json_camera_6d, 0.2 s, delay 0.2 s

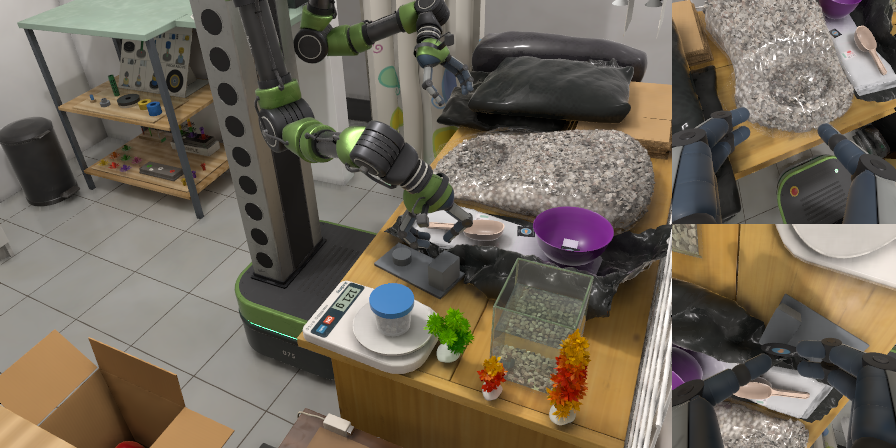R 194 37 1143, 25 78 58, -96 10 28, 24, tips 0 -21 128, 12 20 129, -12 20 129. L 298 -332 1525, 47 88 -3, -81 41 -43, 75, tips 0 47 146, 12 -45 147, -12 -45 147. Base. Camera 1504, -10 -81 -58
{"right": {"position": [0.194, 0.037, 1.143], "rotation": [-0.155, 0.624, -0.766, -0.956, 0.101, 0.276], "gripper": 0.024, "thumb": [0.000, -0.021, 0.128], "index": [0.012, 0.020, 0.129], "middle": [-0.012, 0.020, 0.129]}, "left": {"position": [0.298, -0.332, 1.525], "rotation": [0.364, -0.223, -0.904, -0.806, 0.412, -0.426], "gripper": 0.075, "thumb": [0.000, 0.047, 0.146], "index": [0.012, -0.045, 0.147], "middle": [-0.012, -0.045, 0.147]}, "base": [0.000, 0.000, 0.000]}

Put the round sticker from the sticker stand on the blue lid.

{"right": {"position": [0.171, 0.011, 1.092], "rotation": [-0.156, 0.619, -0.770, -0.963, 0.078, 0.258], "gripper": 0.024, "thumb": [0.000, -0.021, 0.130], "index": [0.012, 0.020, 0.130], "middle": [-0.012, 0.020, 0.130]}, "left": {"position": [0.298, -0.332, 1.525], "rotation": [0.364, -0.223, -0.904, -0.806, 0.411, -0.426], "gripper": 0.075, "thumb": [0.000, 0.046, 0.146], "index": [0.012, -0.045, 0.146], "middle": [-0.012, -0.046, 0.147]}, "base": [0.000, 0.000, 0.000]}
